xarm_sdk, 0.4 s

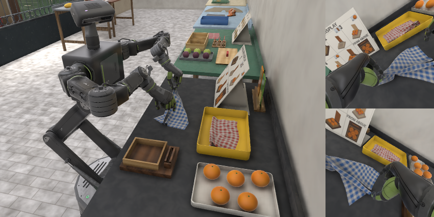R 407 -32 104, -1 21 -98, 100 9 1, 41, tips 14 8 124, 15 86 126, 6 44 74, -10 40 66, -21 39 60. L 387 169 117, 1 -17 -99, -100 -9 0, 0, tips 16 -37 123, 17 -50 123, 7 -45 63, -10 -43 56, -22 -42 51. Base. Camera 753 -1001 711, -30 81 -51, 94 34 -2
right.set_servo_cartesian([406.9, -32.1, 103.8, 179.3, -12.1, 95.5])
right.set_gripper_position(366)
right.move_thumb(14.4, 8.2, 124.3)
right.move_index(14.8, 85.5, 126.0)
right.move_middle(5.9, 43.5, 74.4)
right.move_ring(-9.6, 39.6, 66.2)
right.move_little(-20.9, 39.0, 59.6)
left.set_servo_cartesian([386.9, 169.2, 117.2, 179.8, -9.8, -84.6])
left.set_gripper_position(0)
left.move_thumb(16.2, -37.2, 123.2)
left.move_index(17.0, -50.4, 123.5)
left.move_middle(6.9, -44.7, 62.8)
left.move_ring(-10.1, -43.2, 55.8)
left.move_little(-21.8, -41.7, 50.7)
base.move(0.0, 0.0, 0.0)

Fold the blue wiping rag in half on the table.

right.set_servo_cartesian([406.6, -26.8, 97.2, 179.3, -12.1, 95.4])
right.set_gripper_position(360)
right.move_thumb(14.6, 8.0, 124.4)
right.move_index(14.8, 84.6, 125.0)
right.move_middle(5.9, 43.5, 74.5)
right.move_ring(-9.6, 39.7, 66.3)
right.move_little(-20.7, 38.8, 59.6)
left.set_servo_cartesian([384.3, 174.1, 111.6, 179.8, -9.7, -84.5])
left.move_thumb(16.5, -50.6, 118.3)
left.move_index(19.0, -40.0, 119.2)
left.move_middle(6.8, -44.5, 63.0)
left.move_ring(-10.2, -43.4, 55.6)
left.move_little(-21.4, -41.7, 50.7)
base.move(-0.1, 0.2, 0.0)
